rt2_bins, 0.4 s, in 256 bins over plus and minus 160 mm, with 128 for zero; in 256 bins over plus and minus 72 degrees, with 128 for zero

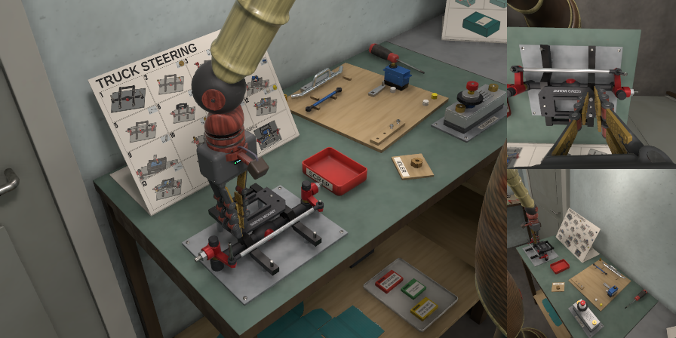R 436 444 957, 0 -1 -100, -15 99 -1, 13. Base. Camera -200 773 1621, 68 -40 -61, -55 -83 -7

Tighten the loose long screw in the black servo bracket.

0 128 127 128 129 129 145 231 128 128 128
